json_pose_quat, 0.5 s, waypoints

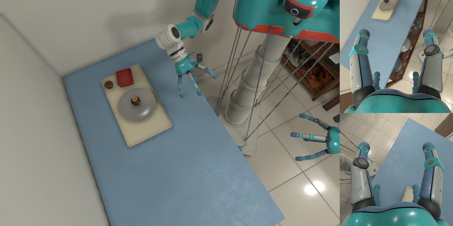R 314 -284 272, 39 62 -68, 52 -76 -40, 126, tips 0 -73 123, 72 0 123, 0 72 123, -72 0 123. L 438 94 273, -14 -78 -61, -95 -7 31, 126, tips 0 73 123, 73 0 123, 0 -73 123, -73 0 123. Base. Camera 749 -241 965, -39 -16 -91, -25 97 -6
{"right": {"position": [0.314, -0.284, 0.272], "rotation": [0.285, -0.894, -0.199, -0.283], "gripper": 0.126, "thumb": [0.000, -0.073, 0.123], "index": [0.072, 0.000, 0.123], "middle": [0.000, 0.072, 0.123], "ring": [-0.072, 0.000, 0.123]}, "left": {"position": [0.438, 0.094, 0.273], "rotation": [0.390, 0.701, -0.559, 0.210], "gripper": 0.126, "thumb": [0.000, 0.073, 0.123], "index": [0.073, 0.000, 0.123], "middle": [0.000, -0.073, 0.123], "ring": [-0.073, 0.000, 0.123]}, "base": [0.000, 0.000, 0.000]}

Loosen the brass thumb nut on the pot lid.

{"right": {"position": [0.320, -0.345, 0.282], "rotation": [0.228, -0.948, -0.062, -0.214], "gripper": 0.097, "thumb": [0.000, -0.056, 0.123], "index": [0.052, 0.000, 0.123], "middle": [0.000, 0.052, 0.123], "ring": [-0.052, 0.000, 0.123]}, "left": {"position": [0.438, 0.094, 0.272], "rotation": [0.389, 0.701, -0.559, 0.211]}}
